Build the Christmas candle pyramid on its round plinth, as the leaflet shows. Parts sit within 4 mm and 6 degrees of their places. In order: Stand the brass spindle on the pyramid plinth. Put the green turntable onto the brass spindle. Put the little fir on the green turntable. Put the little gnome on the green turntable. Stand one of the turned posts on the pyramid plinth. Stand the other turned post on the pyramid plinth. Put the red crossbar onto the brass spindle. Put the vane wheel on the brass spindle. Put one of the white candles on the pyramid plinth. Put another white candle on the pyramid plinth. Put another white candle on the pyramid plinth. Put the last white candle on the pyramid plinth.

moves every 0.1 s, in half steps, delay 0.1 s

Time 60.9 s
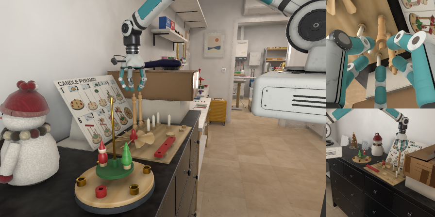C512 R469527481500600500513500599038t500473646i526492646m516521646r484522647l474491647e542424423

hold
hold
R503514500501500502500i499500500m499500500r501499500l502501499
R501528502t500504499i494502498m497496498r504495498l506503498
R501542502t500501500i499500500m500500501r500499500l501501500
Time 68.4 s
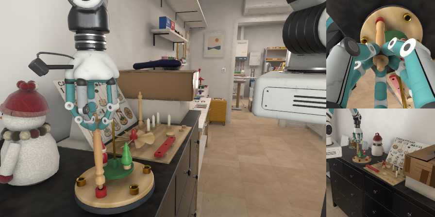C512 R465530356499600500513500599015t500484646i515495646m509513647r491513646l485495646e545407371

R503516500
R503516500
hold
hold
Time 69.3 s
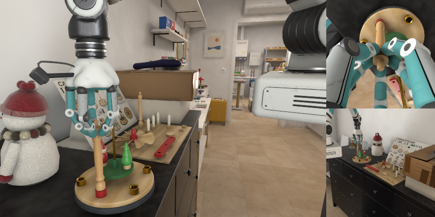C512 R465534356499600500513500599018t500483646i516495647m510513647r490513647l484495647e544408370

Rt500500499i500500499m500500499r500500499l500500499
Rt500499499i501500499m501500499r499500499l499500499
Rt500495499i504498499m503504499r497504499l495499499
R503500500t500491500i509497499m506508499r494508499l491497499
Rt500492501i507498500m505507500r495507500l492498500
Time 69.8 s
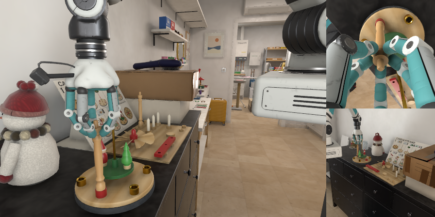C512 R465534356499600500513500599027t500478645i520493645m512517646r488517646l480494646e544408370

Rt500496501r497504501l495498501
R503488500i501500501m501501501
R503468500l500500501
R503448503
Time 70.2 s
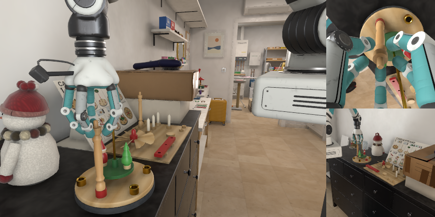C512 R465531356499600500513500599037t500474646i525492646m516521647r485521647l475492647e546407371

R501430507
R496428520499500498500
R490436538
R485450560500498497500
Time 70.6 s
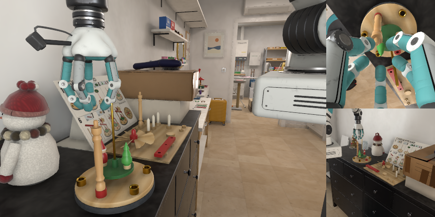C512 R464516360499600499513501599036t500474646i525492646m516521647r485521647l475492647e551403373

R486462583
R491474600499496498500
R496484609500494500500
R504492612502494499500
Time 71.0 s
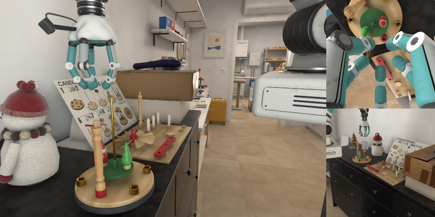C512 R461510380501600499510501599036t500474646i525492646m516521647r485521647l475492647e552403380

R508498611502492499500
R511502612502492499500
R514506612502492499500
R517508612500492500500
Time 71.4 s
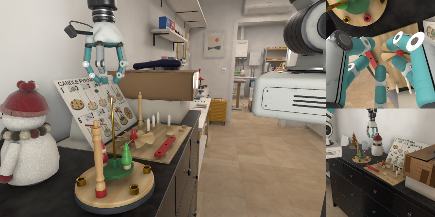C512 R463510404502600499504501600036t500474646i525492646m516521647r485521647l475492647e552403388

R520510609500492500500
R521512611502492499500
R522512610502492499500
R521512608500492500500
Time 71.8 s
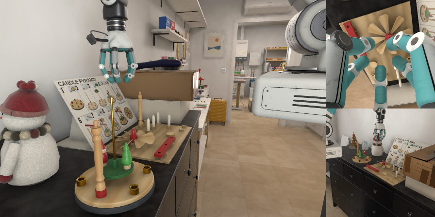C512 R466512428502600499498501600036t500474646i525492646m516521647r485521647l475492647e551405397

R522516610501492502500
R521518611501492502500
R521520608501492502500
R518520608501492502500
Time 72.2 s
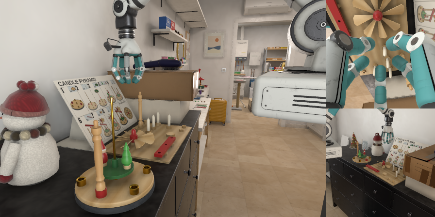C512 R470516452502600499492501600036t500474646i525492646m516521647r485521647l475492647e549409407

R518520608501492502500
R517522609501492502500
R515526610503492503500
R511528606503494503500
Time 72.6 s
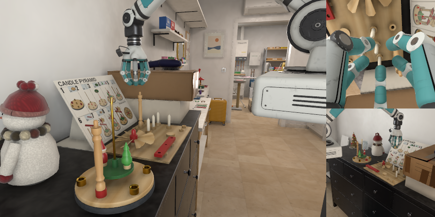C512 R473520475501600499486501599036t500474646i525492646m516521647r485521647l475492647e546417418

R509528600501494502500
R506526587503494500500
R503522568503496500500
R501514541501498502500
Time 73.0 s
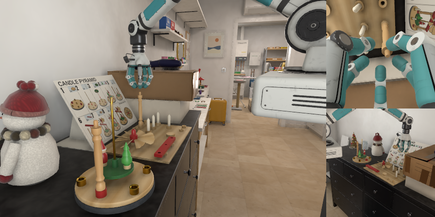C512 R474526494501600500482500598036t500474646i525492646m516521647r485521647l475492647e543428429

R501506517
hold
hold
hold
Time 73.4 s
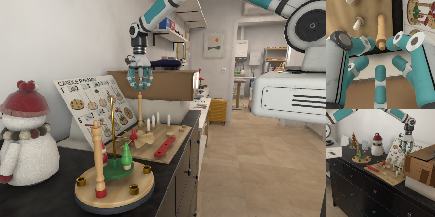C512 R474526497500600500482500598036t500474646i525492646m516521647r485521647l475492647e543429430

R502502499
hold
R500502497
hold
hold
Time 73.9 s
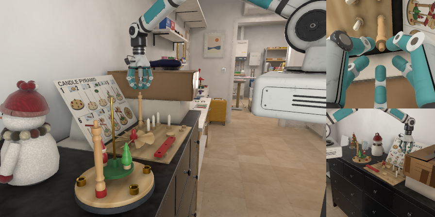C512 R474526496500600500482500598036t500474646i525492646m516521647r485521647l475492647e543429430

hold
R503514500
R501530502
R501542502
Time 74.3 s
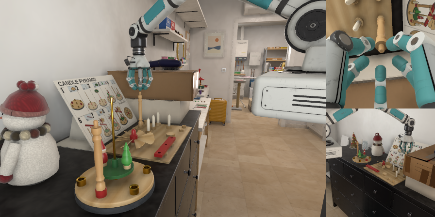C512 R474529497500600500482500598036t500474646i525492646m516521647r485521647l475492647e542430431

R503546500
R503540500
R503530500
R502514499
